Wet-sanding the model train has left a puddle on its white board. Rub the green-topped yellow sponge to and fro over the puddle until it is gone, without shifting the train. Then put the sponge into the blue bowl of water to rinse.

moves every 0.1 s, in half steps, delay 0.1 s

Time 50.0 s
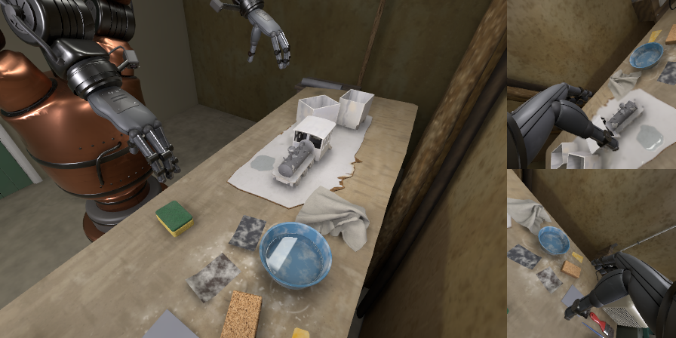C539 R459557326500600500583500444081t513490603i518589604m503590605r489590602e384463368 L509542415501600500417501555081t513510603i518411604m503411605r489410602e433458467

hold
R500498500
L500504500
Re494506500 L500510500e500512500
Re488512501 L499516502e498520500
Re486516501 L499522502e499524502
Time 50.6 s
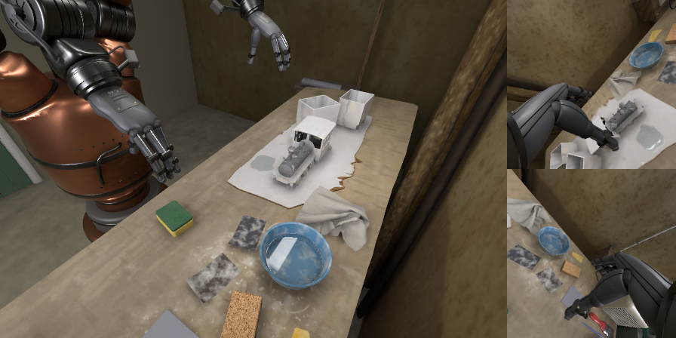C539 R459557326500600500583500444081t513490603i518589604m503590605r489590602e384464368 L509544415501600500417500555081t513510603i518411604m503411605r489410602e433459466

Re486516501 L498524500e500526500
Re484520502 L500530500e500530500
Re482522502 L500534500e500536500
Re480526503 L500536500e500538500
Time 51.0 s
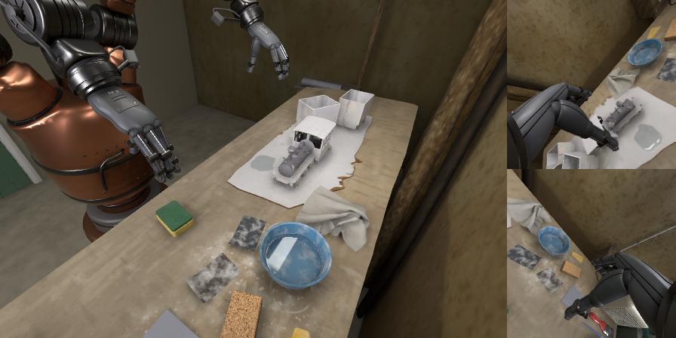C539 R459557326500600500583500444081t513490603i518589604m503590605r489590602e381467368 L509550415501600500417500555081t513510603i518411604m503411605r489410602e433465467

R500496500e480528501 L500538500e500540500
Re480530501 L498540500e500542500
Re480530503 L498542500e500542500
Re482532502 L500542500e500542500
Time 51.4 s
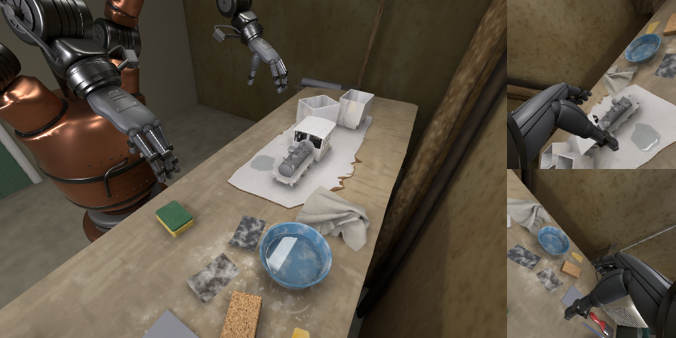C539 R459556326500600500583500444081t513490603i518589604m503590605r489590602e377473368 L509559415500600500417500555081t513510603i518411604m503411605r489410602e433473467

Re484532502 L500542500e502542500
Re484532502 L500542500e500542500
Re486534501 L500542500e500542500
Re486536501 L498538500e498542500
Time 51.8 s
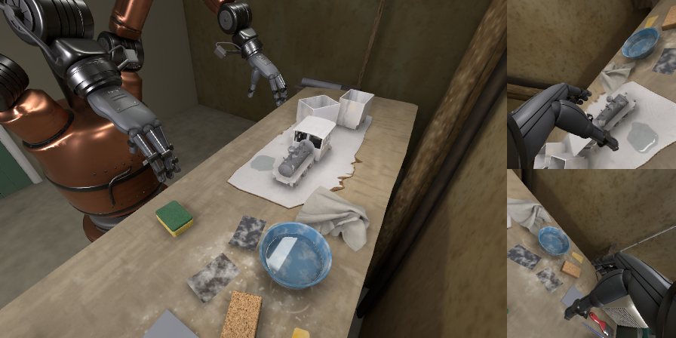C539 R459556326500600500583500444081t513490603i518589604m503590605r489590602e373480369 L509568415501600500417501555081t513510603i518411604m503411605r489410602e433482466

R500500502e488534501 L498534500e498540500
Re490532501 L500532500e498536500
Re492526500 L500528500e500530500
R500500500e494520501 L500524500e500524500
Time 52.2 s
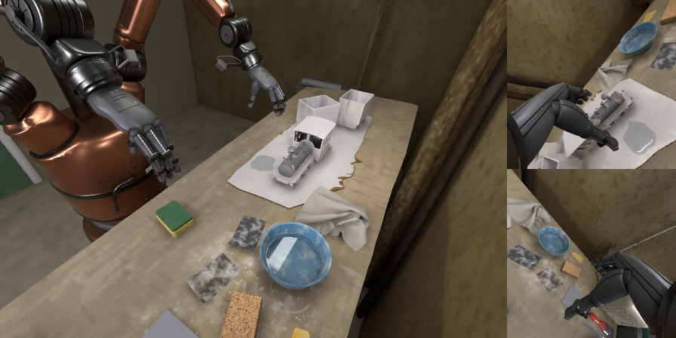C539 R459556326500600500583500444081t513490603i518589604m503590605r489590602e370488369 L509576415501600500417501555081t513510603i518411604m503411605r489410602e433491467

Re496516501 L500518500e500518500
L500514500e500514500
Le500508500
hold
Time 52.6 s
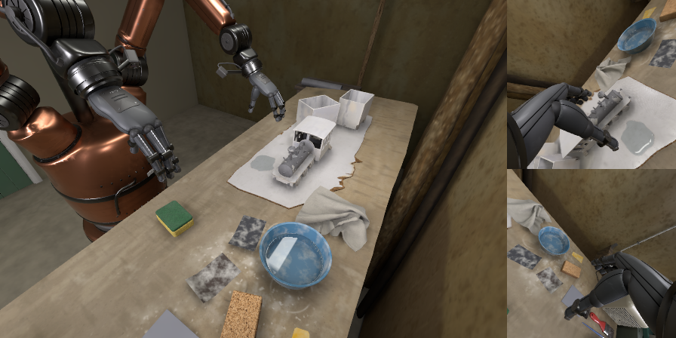C539 R459556326500600500583500444081t513490603i518589604m503590605r489590602e369491369 L509579415501600500417500555081t513510603i518411604m503411605r489410602e433495467

hold
hold
L487504491500508500500
L474508480500518500500
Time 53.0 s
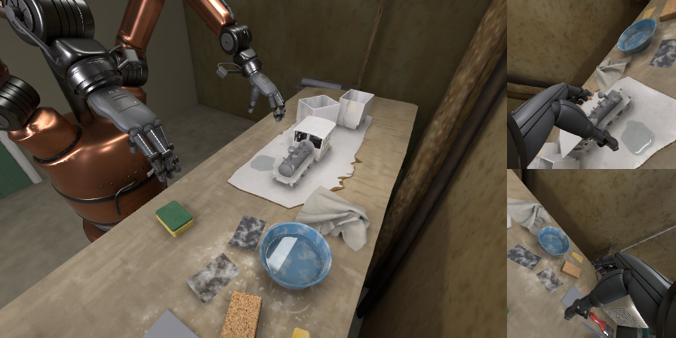C539 R459556326500600500583500444081t513490603i518589604m503590605r489590602e369492369 L509579414501600500417501556081t513510603i518411604m503411605r489410602e433496467

L463510468500526500500
L455512462500534500500
L452514456500536500500
L452514456500536500500
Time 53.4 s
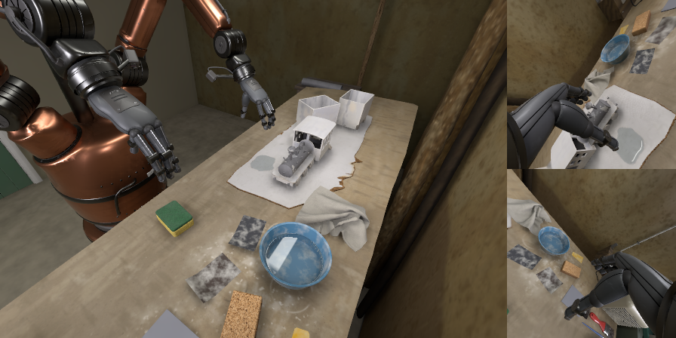C539 R459556326500600500583500444081t513490603i518589604m503590605r489590602e369492369 L501582407501600500430500572081t513510603i518411604m503411605r489410602e434496469

L450514457500536500500
L452514458498536500500
L452516456498536500500
L452516458500536500500
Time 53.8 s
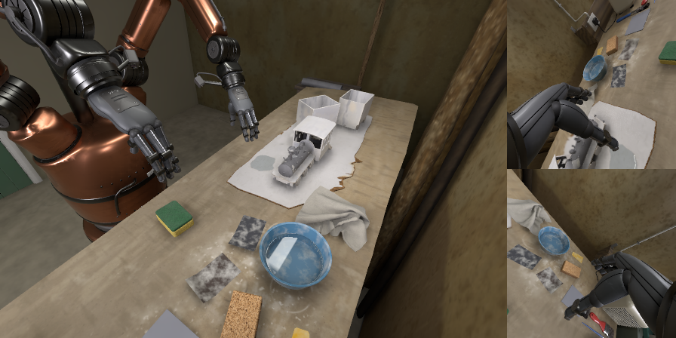C539 R459556326500600500583500444081t513490603i518589604m503590605r489590602e369492369 L490585398501600500452501588081t513510603i518411604m503411605r489410602e437499471

L450516457500536500500
L450516457500536502500
L452516458500536502500
L454516458500536500500
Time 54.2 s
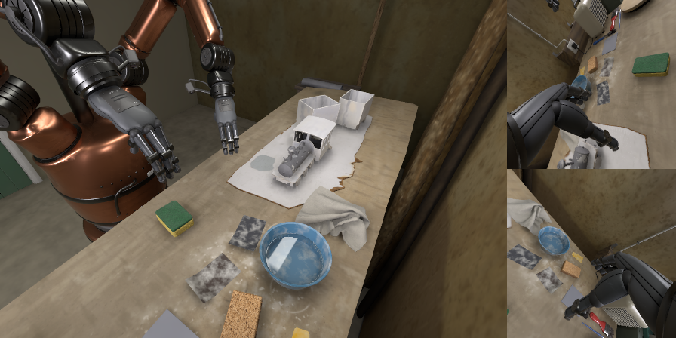C539 R459556326500600500583500444081t513490603i518589604m503590605r489590602e369492369 L480589389500600500477500597081t513510603i518411604m503411605r489410602e442503470

L452518458498536500500
L452520458498536500500
L455522460500536500500
L454522458500536500500
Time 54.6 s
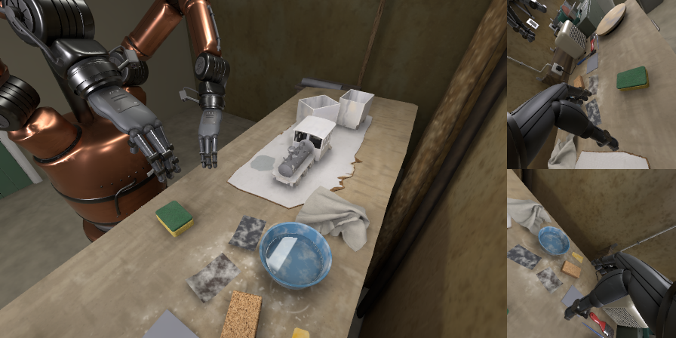C539 R459556326500600500583500444081t513490603i518589604m503590605r489590602e369492369 L470593380500600500504500600081t513510603i518411604m503411605r489410602e448508467

L452524458500536500500
L455524460500536500500
L455526460500536500500
L455530462500536500500
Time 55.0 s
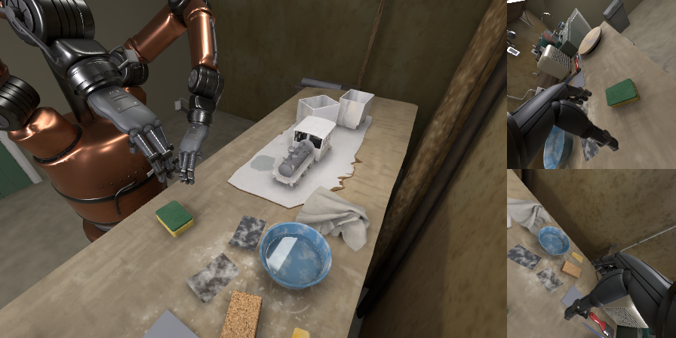C539 R459556326500600500583500444081t513490603i518589604m503590605r489590602e369492369 L460598371500600500531500595081t513510603i518411604m503411605r489410602e453516460

L455532462500536500500
L460534463500536500500
L462536464498536500500
L465538468498532500500
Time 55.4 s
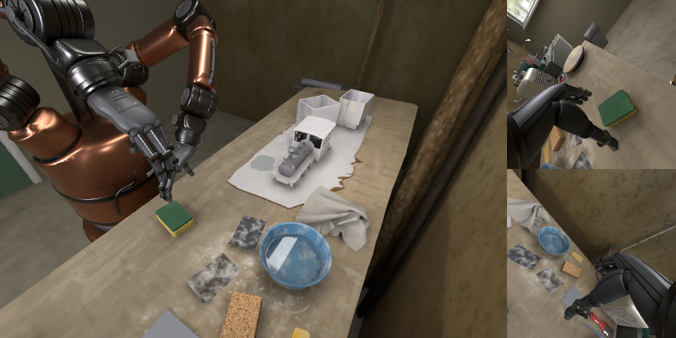C539 R459556326500600500583500444081t513490603i518589604m503590605r489590602e369492369 L451606362500600500555500583081t513510603i518411604m503411605r489410602e458525451

L471534476500526500500
L482524484500520500500
L490514492
hold
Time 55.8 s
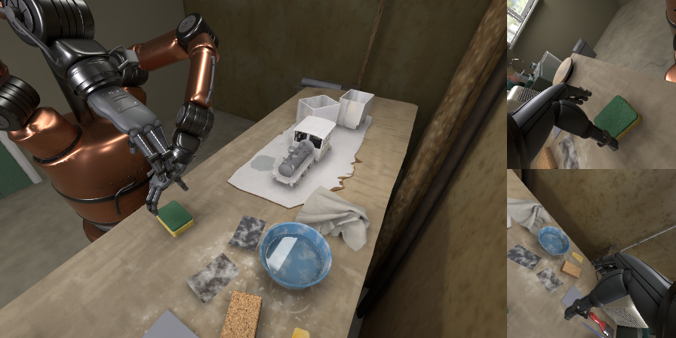C539 R459556326500600500583500444081t513490603i518589604m503590605r489590602e369492369 L445612358500600500569500572081t513510603i518411604m503411605r489410602e460534443

L500500500500500500500
hold
hold
L500518502
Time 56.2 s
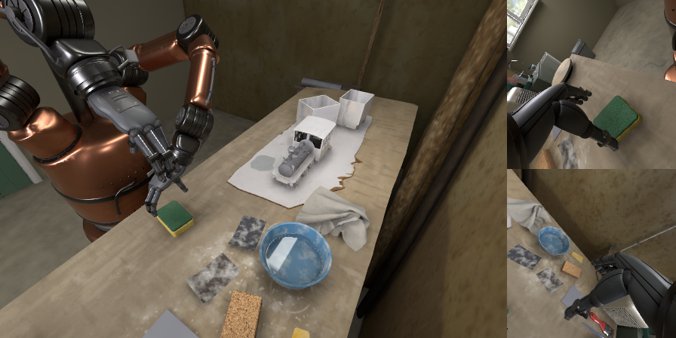C539 R459556326500600500583500444081t513490603i518589604m503590605r489590602e369492369 L445613357500600500570500572081t513510603i518411604m503411605r489410602e460535442

L499538502
L499558502500498500500
L499568502
L499558502500498500500
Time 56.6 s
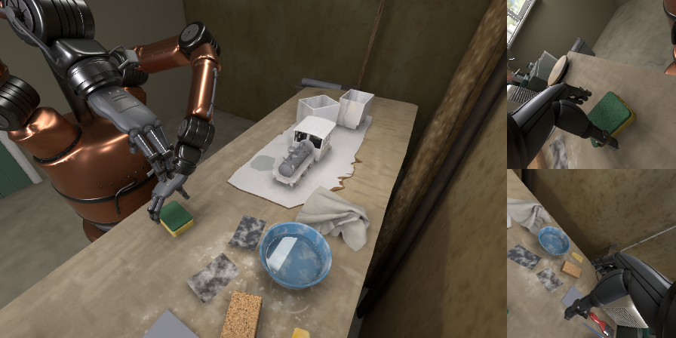C539 R459556326500600500583500444081t513490603i518589604m503590605r489590602e369492369 L445622358500600500569500572081t513510603i518411604m503411605r489410602e461539441

L500538502
L500520502
hold
hold
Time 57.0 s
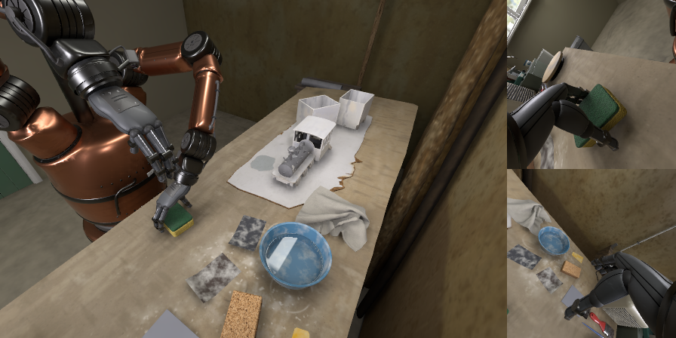C539 R459556326500600500583500444081t513490603i518589604m503590605r489590602e369492369 L445630358500600500569500573081t513510603i518411604m503411605r489410602e462544440

hold
hold
Lt500495501i500505501m500506500r500506500
Lt500489501i500512501m500512500r500512500
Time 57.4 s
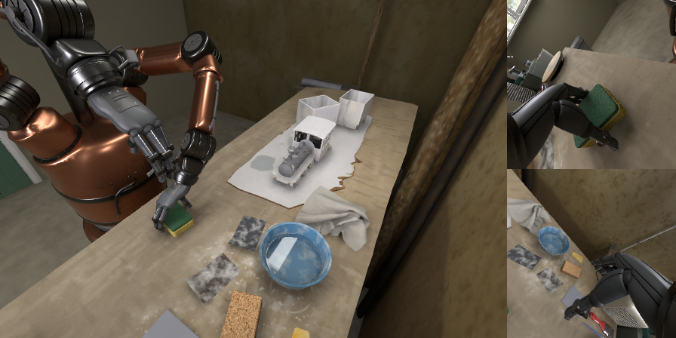C539 R459556326500600500583500444081t513490603i518589604m503590605r489590602e369492369 L445630358500600500569500573081t513510603i518411604m503411605r489410602e462544440

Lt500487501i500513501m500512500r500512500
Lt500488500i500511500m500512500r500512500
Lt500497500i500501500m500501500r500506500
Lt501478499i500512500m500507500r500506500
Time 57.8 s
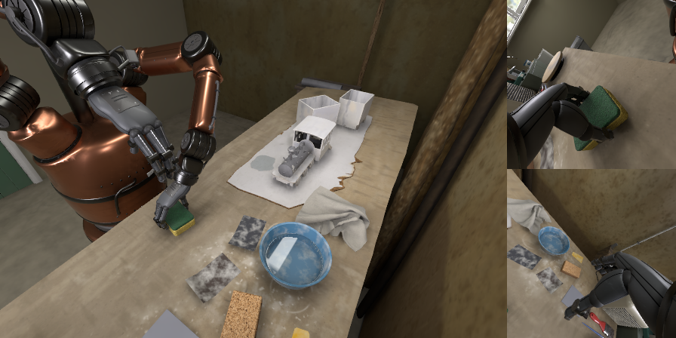C539 R459556326500600500583500444081t513490603i518589604m503590605r489590602e369492369 L445630358500600500569500573060t513497605i518425606m503425605r489425602e462544440

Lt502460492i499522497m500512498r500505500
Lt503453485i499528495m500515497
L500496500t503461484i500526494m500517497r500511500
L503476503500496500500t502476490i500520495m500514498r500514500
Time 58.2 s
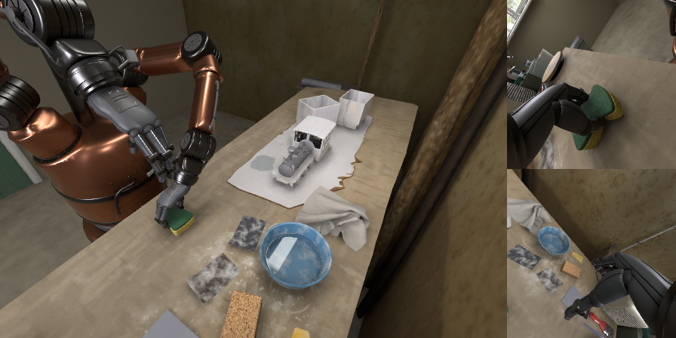C539 R459556326500600500583500444081t513490603i518589604m503590605r489590602e369492369 L445630358500600500569500573023t514472602i517438605m503434604r489428602e462544440

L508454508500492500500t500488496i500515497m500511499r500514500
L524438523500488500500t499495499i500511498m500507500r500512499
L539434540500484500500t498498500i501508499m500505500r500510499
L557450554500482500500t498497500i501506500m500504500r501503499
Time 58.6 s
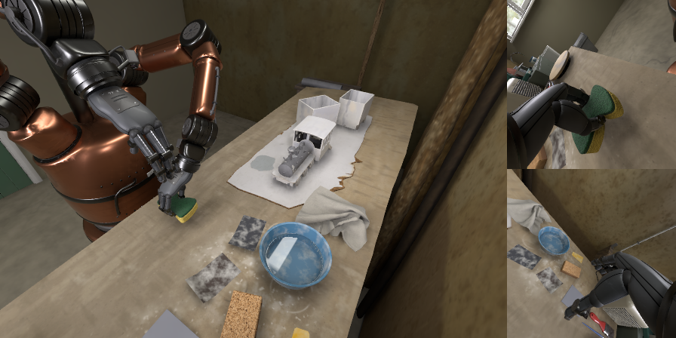C539 R459556326500600500583500444081t513490603i518589604m503590605r489590602e369492369 L449619362500600500563500577023t515476603i517441605m503441605r489440603e461538444

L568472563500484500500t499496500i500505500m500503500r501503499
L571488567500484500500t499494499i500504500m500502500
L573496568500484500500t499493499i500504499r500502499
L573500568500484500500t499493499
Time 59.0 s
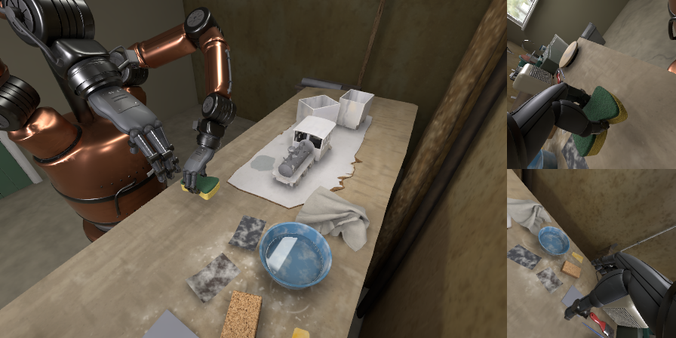C539 R459557326500600500583500444081t513490603i518589604m503590605r489590602e369492369 L463614375500600500553500585031t514484605i517440606m503441606r489440603e462532458

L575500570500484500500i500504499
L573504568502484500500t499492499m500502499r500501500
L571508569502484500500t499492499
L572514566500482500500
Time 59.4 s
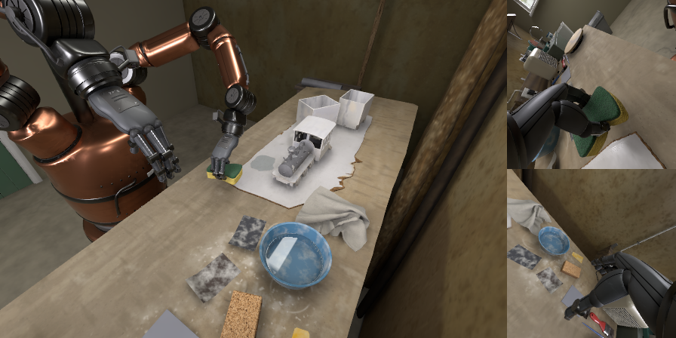C539 R459556326500600500583500444081t513490603i518589604m503590605r489590602e369492369 L479615390500600500543500590034t514487605i517439606m503440606r489439603e463532470

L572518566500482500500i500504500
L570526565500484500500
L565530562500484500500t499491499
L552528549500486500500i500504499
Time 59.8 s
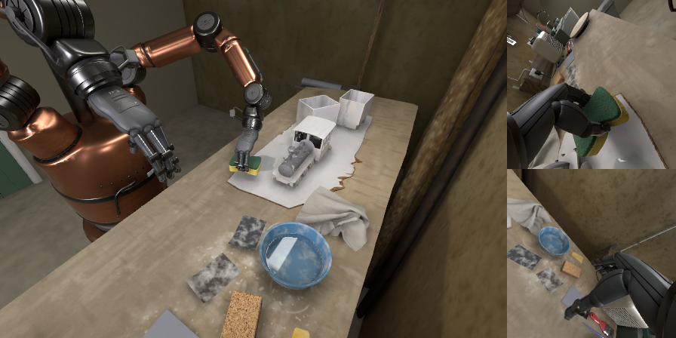C539 R459556326500600500583500444081t513490603i518589604m503590605r489590602e369492369 L494619404500600500531500595035t514487605i517439606m503440606r489439603e463536479

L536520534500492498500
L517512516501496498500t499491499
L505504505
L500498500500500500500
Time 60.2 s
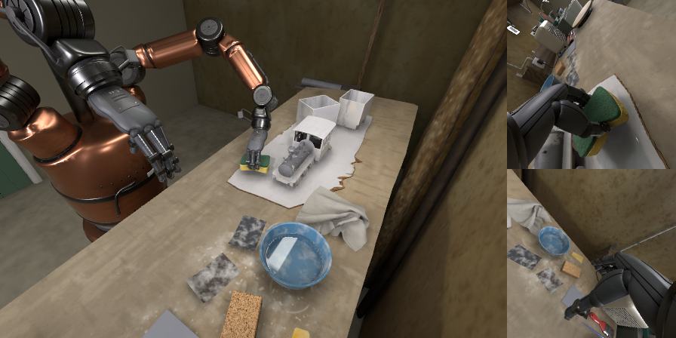C539 R459556326500600500583500444081t513490603i518589604m503590605r489590602e369492369 L501623410500600500525500597036t514488605i517439606m503440606r489439603e464541483

hold
L500502500
L504514507
L506524515
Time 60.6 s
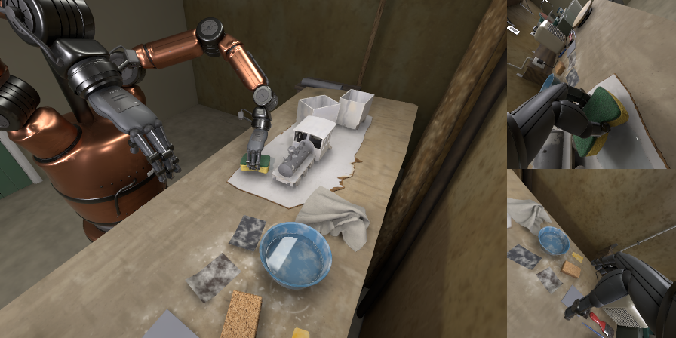C539 R459556326500600500583500444081t513490603i518589604m503590605r489590602e369492369 L501624410500600500526500597036t514488605i517439606m503440606r489439603e464541483

L507526519
L510522522
L518514531
L527506541
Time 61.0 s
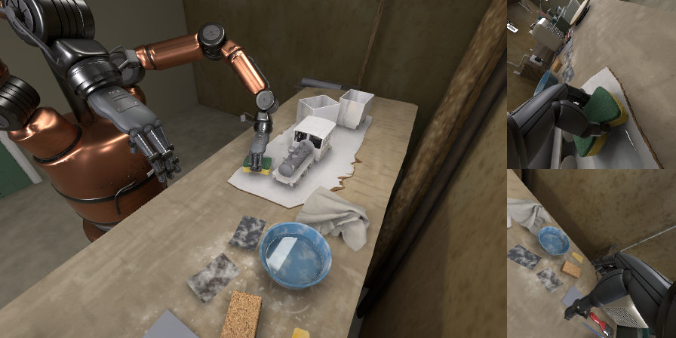C539 R459556326500600500583500444081t513490603i518589604m503590605r489590602e369492369 L503629415500600500526500597036t514488605i517438606m503440606r489439603e465545484

L537504557
L544504567
L540502562
L530502546
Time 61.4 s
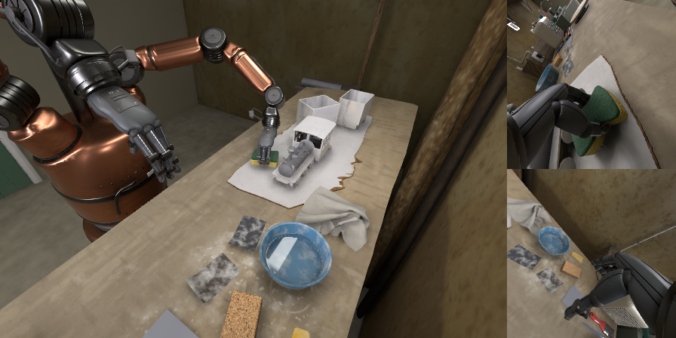C539 R459556326500600500583500444081t513490603i518589604m503590605r489590602e369492369 L511629427500600500526500597036t514487605i517438606m503440606r489438603e465548488

L504502509
L481502472
L463502443
L458502432
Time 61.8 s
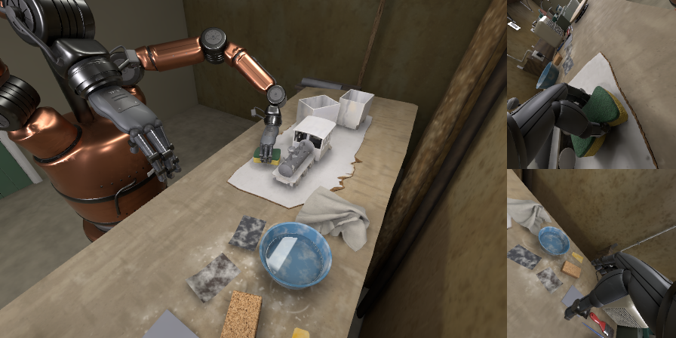C539 R459556326500600500583500444081t513490603i518589604m503590605r489590602e369492369 L511629427500600500526500597036t513488605i517439606m503440605r489438603e465549489

L459502436
L469500452
L495500489
L521502526
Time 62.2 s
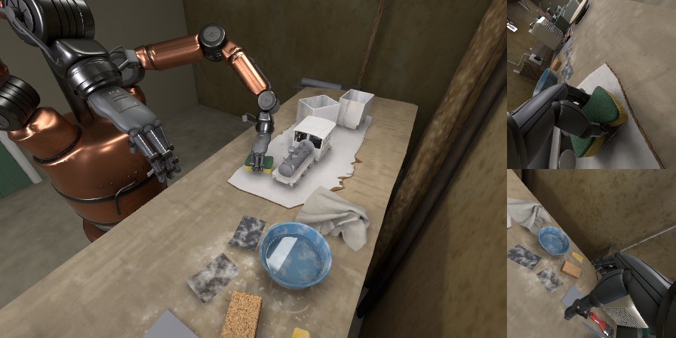C539 R459556326500600500583500444081t513490603i518589604m503590605r489590602e369492369 L504629415500600500526500597037t513488605i517439606m503440605r489438603e465546484

L538502552
L546502567
L543502563
L531502550
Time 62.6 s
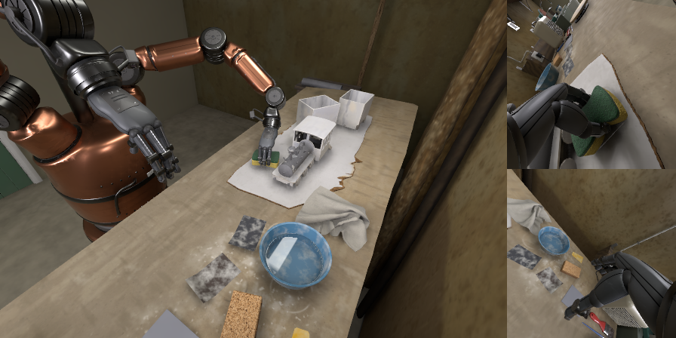C539 R459556326500600500583500444081t513490603i518589604m503590605r489590602e369492369 L511630426500600500526500597036t513488605i517439606m503440605r489438603e465549487

R500500500 L508502515
L486502479
L466502449
L456502433
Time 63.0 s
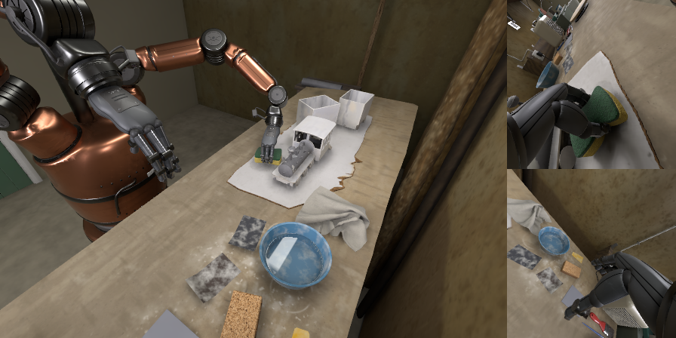C539 R459556326500600500583500444081t513490603i518589604m503590605r489590602e369492369 L512630427500600500525500597036t513488605i517439606m503440605r489438603e465550488

L450500426
L451500430
L458502440
L470502454
